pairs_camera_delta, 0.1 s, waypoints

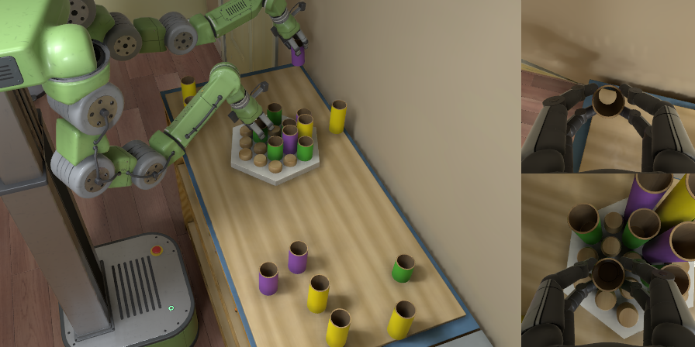R -2 -139 1598, 36 41 84, 61 58 -54, 29, tips 18 -22 146, 18 22 146, -18 23 146, -18 -22 146. L 124 -434 1824, 40 42 82, 52 63 -58, 28, tips 19 22 146, 18 -22 146, -18 -22 146, -18 22 146. Base. Camera 1165, 0 -68 -74

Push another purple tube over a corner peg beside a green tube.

R: position x=+0 y=+2 z=+2 rotation rx=-0.2 ry=+0.0 rz=+0.2 grip=-15 thumb thumb_x=+0 thumb_y=+2 thumb_z=+0 index index_x=+0 index_y=-4 index_z=+0 middle middle_x=+0 middle_y=-4 middle_z=-1 ring ring_x=+0 ring_y=+4 ring_z=-1 | L: position x=+0 y=-1 z=-4 grip=-15 thumb thumb_x=+0 thumb_y=-6 thumb_z=-2 index index_x=+0 index_y=+10 index_z=-3 middle middle_x=+0 middle_y=+8 middle_z=-2 ring ring_x=+0 ring_y=-10 ring_z=-3 | base forward=+0 left=+0 turn_left=+0.0
